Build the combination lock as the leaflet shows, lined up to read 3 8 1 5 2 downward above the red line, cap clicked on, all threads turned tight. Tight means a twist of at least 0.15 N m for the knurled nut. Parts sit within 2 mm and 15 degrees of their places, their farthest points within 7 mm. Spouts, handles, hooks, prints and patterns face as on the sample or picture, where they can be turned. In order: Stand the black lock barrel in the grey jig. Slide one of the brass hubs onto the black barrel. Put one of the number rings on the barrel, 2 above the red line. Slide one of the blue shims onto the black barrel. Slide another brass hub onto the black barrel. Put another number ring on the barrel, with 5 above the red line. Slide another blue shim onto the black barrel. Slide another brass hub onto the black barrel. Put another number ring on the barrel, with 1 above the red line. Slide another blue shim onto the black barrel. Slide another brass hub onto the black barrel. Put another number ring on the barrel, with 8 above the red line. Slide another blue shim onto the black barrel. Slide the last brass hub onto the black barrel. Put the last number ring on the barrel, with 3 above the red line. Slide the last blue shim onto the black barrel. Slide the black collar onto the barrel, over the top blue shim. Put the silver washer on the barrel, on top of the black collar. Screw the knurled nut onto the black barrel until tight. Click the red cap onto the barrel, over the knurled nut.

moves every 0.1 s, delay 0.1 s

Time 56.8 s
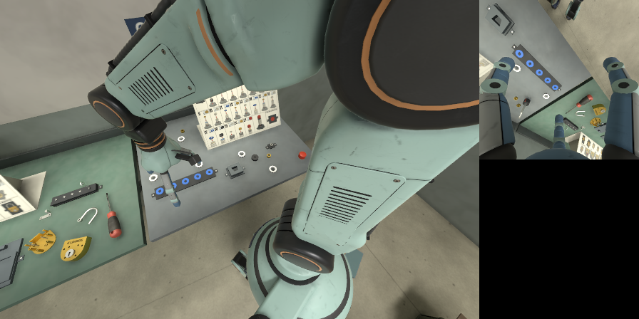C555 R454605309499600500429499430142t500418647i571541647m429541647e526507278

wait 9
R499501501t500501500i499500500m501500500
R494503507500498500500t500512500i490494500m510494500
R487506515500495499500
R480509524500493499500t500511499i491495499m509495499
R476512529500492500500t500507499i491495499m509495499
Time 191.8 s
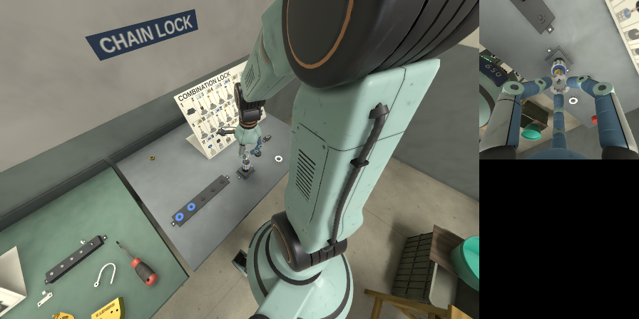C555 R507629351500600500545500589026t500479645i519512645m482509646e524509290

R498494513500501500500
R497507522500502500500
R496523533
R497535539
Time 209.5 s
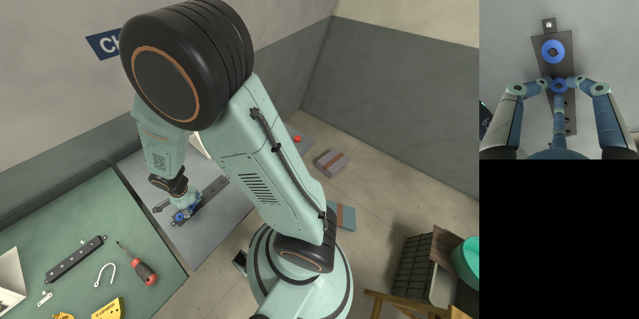C555 R451661308500600500487500599025t500480647i517510647m481511647e489523295

Ri500500499m506497499
Rt500504498i497498498m502499499
Rt500509498i492495497m504497498
Rt500509498i491495497m506497497
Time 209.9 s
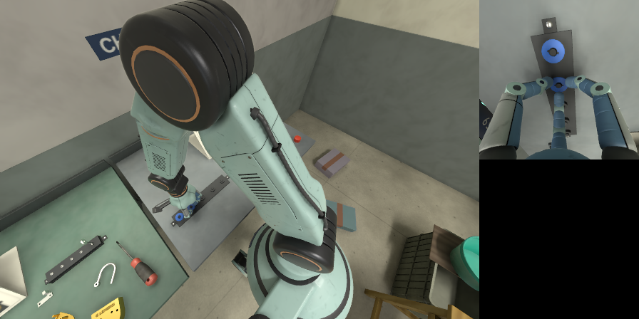C555 R451661308500600500487500599019t500483646i516509646m484509646e489523295

Rt500506498i492495497m506496497
Rt500506497i492495496m507496496
Ri491495496m508495496
Rt500507497i490494495m509495495
R500500500t500508496i489493494m511494494
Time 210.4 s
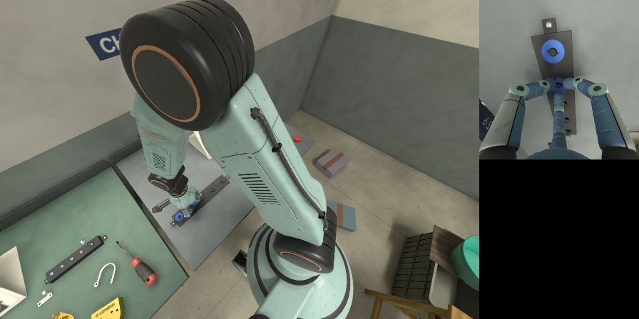C555 R451661308500600500487500599017t500485646i514508646m485509646e489523295

R500491500t500509496i488493494
R502480502i487493493m512493493
R512471509
R523467517
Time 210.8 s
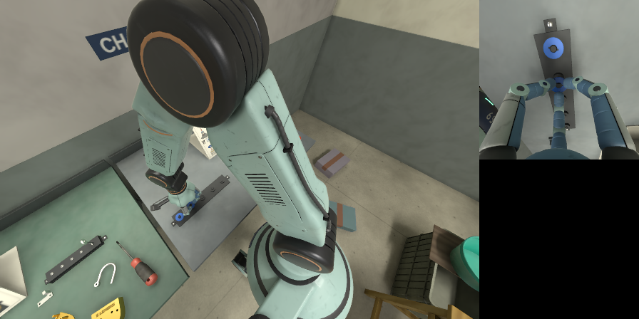C555 R452655309500600500487500599016t500485646i514508646m485509646e493520293

R534465526500499500500
R541467532500498500500
R543469534500497500500
R543471534500497499500
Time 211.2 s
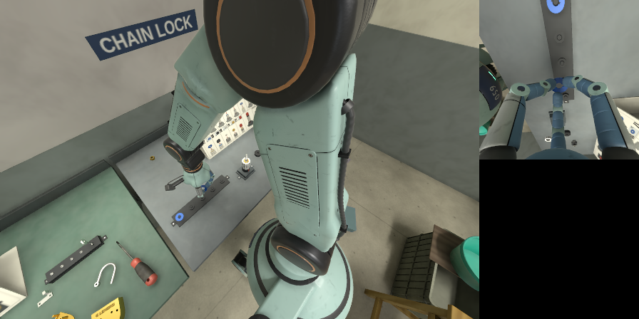C555 R470639322499600500484500599017t500486646i516506646m483506646e514510289

R546472535500497499500
R546474536500496499500
R546477537501496499500
R546481537501496498500
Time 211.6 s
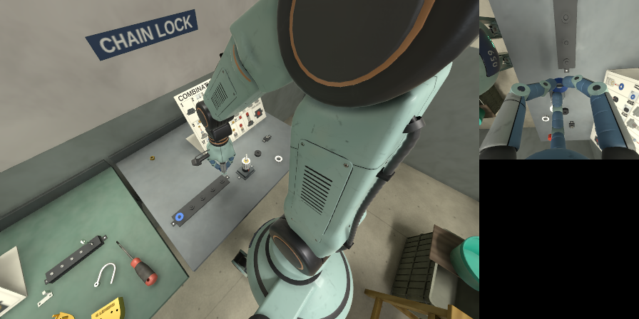C555 R490628337498600500479500598017t500486646i516506646m483506646e524507283

R542486533500497498500
R535490528500497499500
R526494520
R516497513
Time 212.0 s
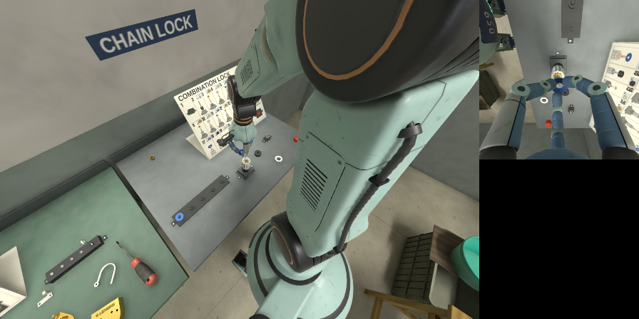C555 R505623349499600500475500597017t500486646i516506646m483506646e526507284

R508499507501499499500
hold
R500500500500500499500
hold
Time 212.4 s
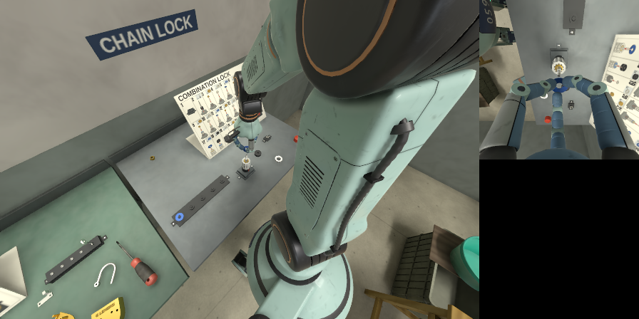C555 R507622350500600500474500597017t500486646i516506646m483506646e526508285

hold
hold
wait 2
R500507500
R500514499
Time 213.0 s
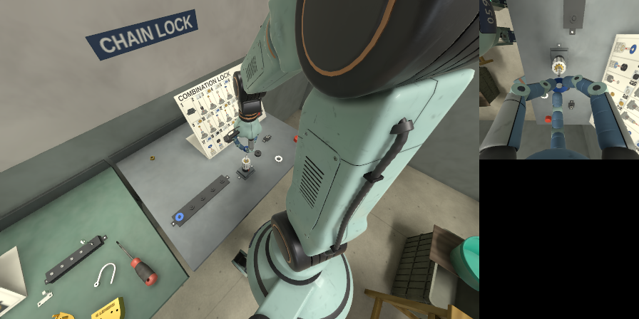C555 R507623351500600500474500597017t500486646i516506646m483506646e525508286

R500521499
R500524499
R500524499
R500522500
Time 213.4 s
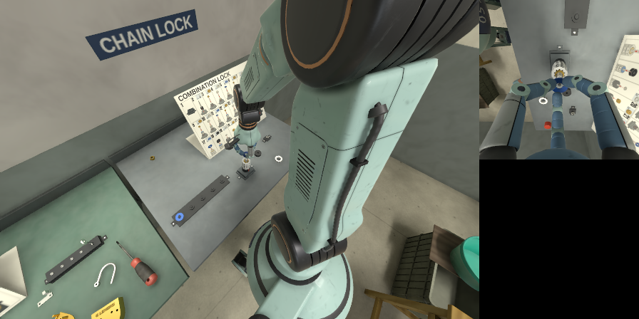C555 R507632350500600500474500597017t500486646i516506646m483506646e524509290

R500517500
R500512500
R500506500
hold
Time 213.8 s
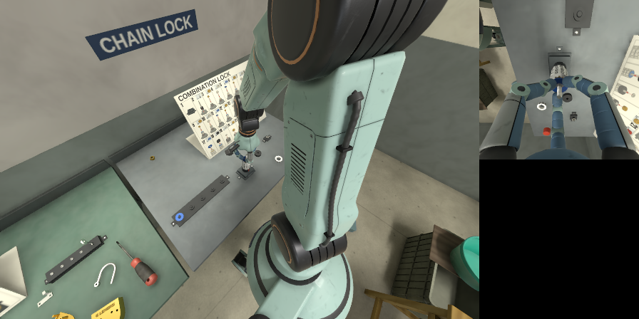C555 R507639350500600500474500597017t500486646i516506646m483506646e522511296

hold
R500504500
R500508500
R500507499
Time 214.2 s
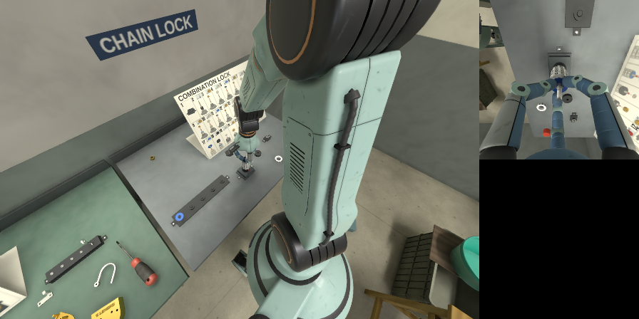C555 R507640350500600500474500597017t500486646i516506646m483506646e522511297

hold
hold
Rm514496494
Rt500504498i490498496m510498496
Rt500497500i498502499m503502499
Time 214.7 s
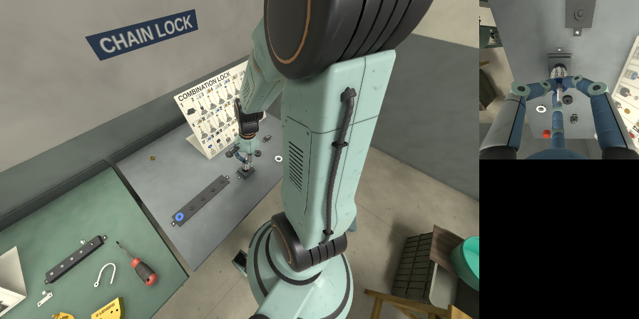C555 R507641350500600500474500597017t500486646i516506646m483506646e521511298

Rt500492501i502505501m499504501
Rt500492501i503506501m499505501
Ri503505501m498505501
Ri503504501
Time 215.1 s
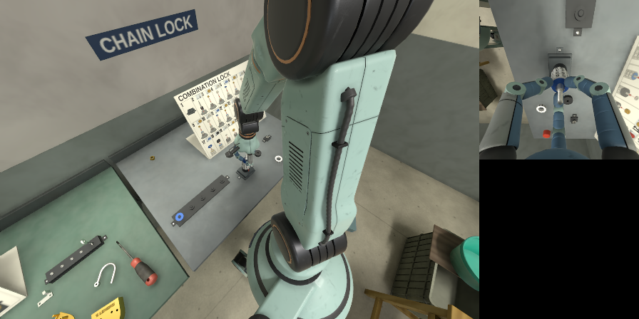C555 R507641350500600500474500597024t500479646i517509646m483510646e521511298

Ri503503501
Rm498502501
Ri503502500
Ri501500500m499500500
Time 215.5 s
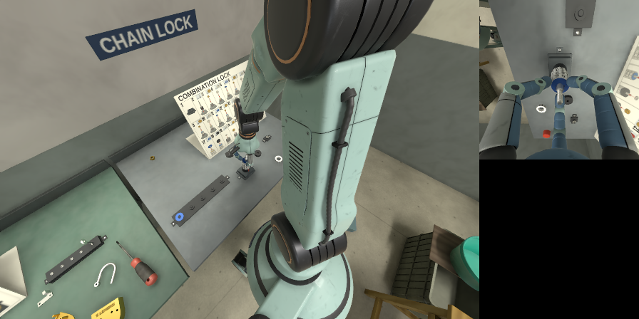C555 R507641350500600500474500597029t500478647i520512647m481512647e521512298

Rt500499500i501500500m499499500
R500494500t500498500
R500485501m499500500
R500474501
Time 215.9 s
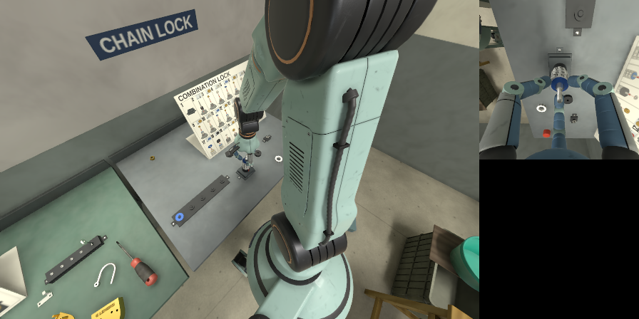C555 R507639350500600500474500597031t500477647i520512647m480512647e521511297

R500467500500499500500
R493472501500498500500
R482484503500497500500
R467497506500495500500
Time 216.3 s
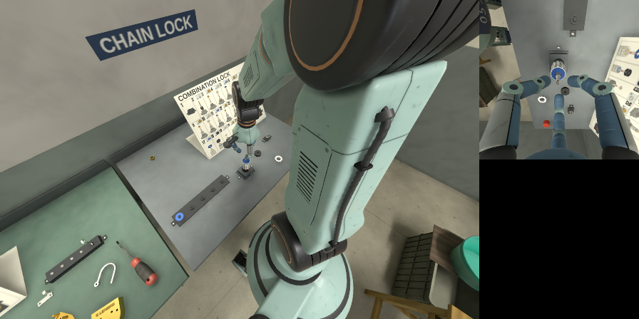C555 R505627351500600501472499596031t500476647i520512647m480512647e524508289

R455509507499493500500
R446515508499492500500
R443517509500491501500
R442517509501491501500
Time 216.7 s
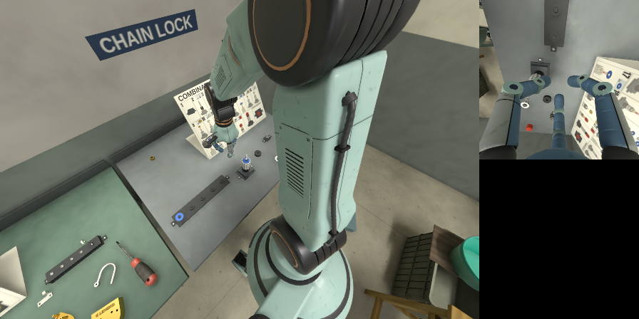C555 R482632354501600500460501592031t500476647i520512647m480512647e515513299

R444516508500491501500
R442517509500490501500
R444517509500491501500
R444518509500491501500
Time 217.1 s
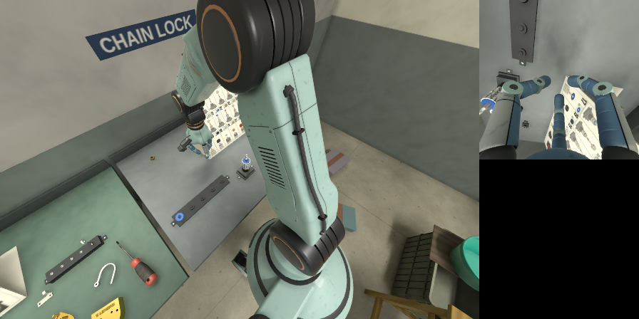C555 R460638358501600500449501586032t500476647i520512647m480512647e504519306

R446517509500491501500
R445517509501490501500
R445517510501490501500
R444517510500490501500
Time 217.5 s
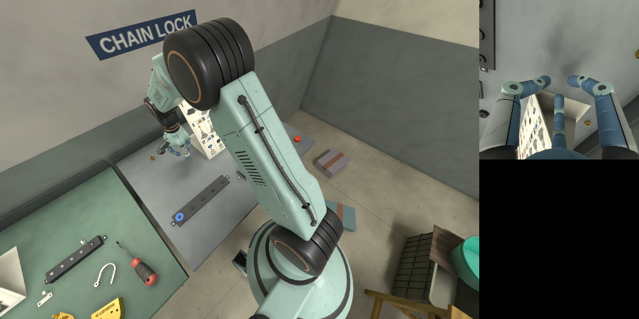C555 R436645362501600500438501578032t500476647i520512647m480512647e490531314

R444517510500491501500
R444517510500491501500
R444517510500490501500
R449516510501491501500
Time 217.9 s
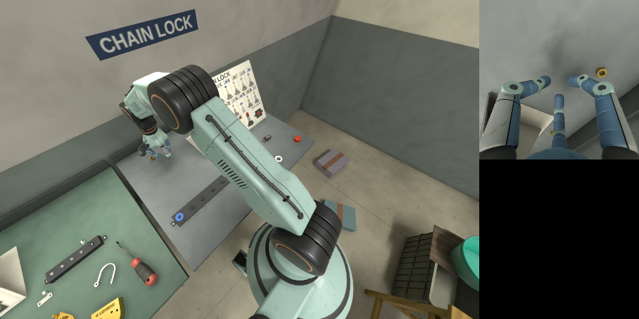C555 R408652367501600499426501567032t500476647i520512647m480512647e471555320

R457514509501492501500
R468510506501494502500
R478508504501496502500
R489504503
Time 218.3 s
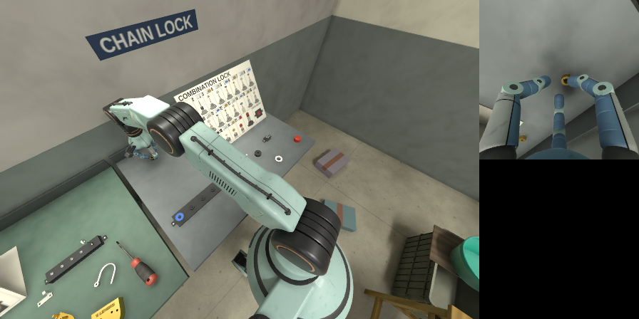C555 R394657369500600500420500560032t500476647i520512647m480512647e463574322

R496501502500499501500
hold
hold
hold
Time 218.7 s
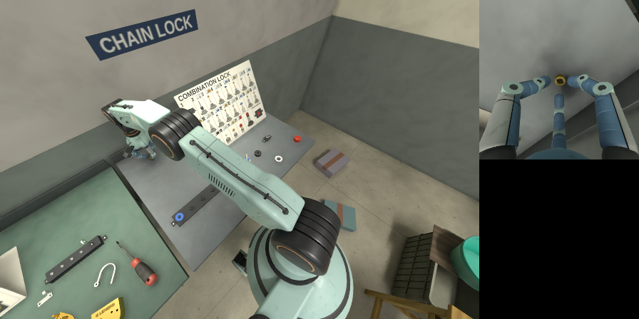C555 R392657370499600500419499559032t500476647i520512647m480512647e462576322

hold
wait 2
R499507501
R498513501501501501500
R498514501
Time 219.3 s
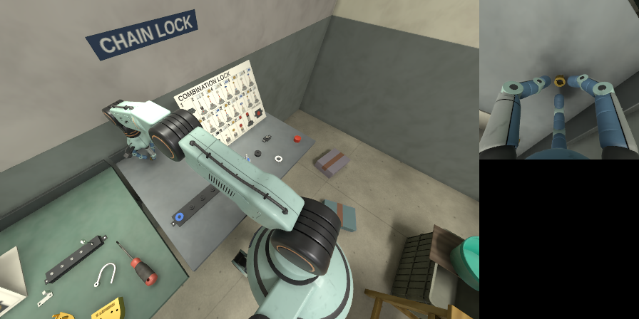C555 R392660370499600501420498560032t500476647i520512647m480512647e462577322

R499510500
R500506500
hold
hold
